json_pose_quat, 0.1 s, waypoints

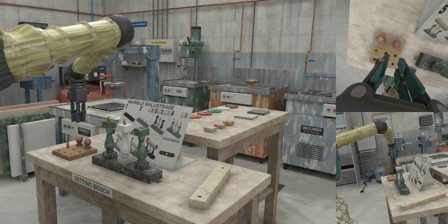R 741 244 948, -2 0 -100, -10 -100 0, 24. Base. Camera -279 -959 1271, 82 54 -19, 55 -83 1
{"arm": {"position": [0.741, 0.244, 0.948], "rotation": [0.001, 0.999, -0.049, -0.009], "gripper": 0.024}, "base": [0.000, 0.000, 0.000]}

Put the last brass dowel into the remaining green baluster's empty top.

{"arm": {"position": [0.745, 0.300, 0.901], "rotation": [0.000, 0.999, -0.048, -0.004]}, "base": [0.000, 0.000, 0.001]}
